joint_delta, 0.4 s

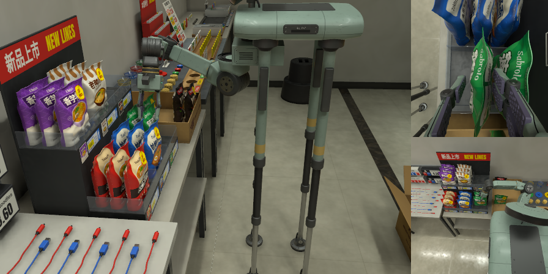R joints 27 105 -65 123 -70 83 9, 519 302 983, 4 34 -94, 100 2 5, 47. Torso joints 599. Base. Camera 122 1597 1568, 13 -88 -46, -99 -13 -3

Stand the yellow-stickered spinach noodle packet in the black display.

R516506527498523517492499 B500500500
